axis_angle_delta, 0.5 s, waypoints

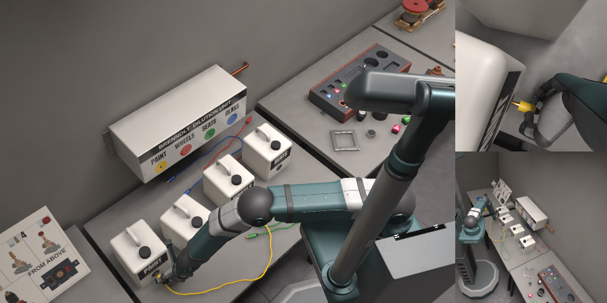R 197 633 37, -2 84 -54, 15 -53 -84, 3, tips 18 34 106, 19 59 107, 6 45 62. Base. Camera -373 544 1469, 59 -16 -79, -25 -97 0

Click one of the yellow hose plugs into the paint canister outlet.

position: -0.2 -0.1 0.2; rotation: 0.38 -0.18 -0.91 0.1; gripper: 0.0; thumb: 0.4 1.9 -1.1; index: 0.3 -1.8 -1.1; middle: 0.0 -0.1 0.0
base: 0.0 0.0 0.0
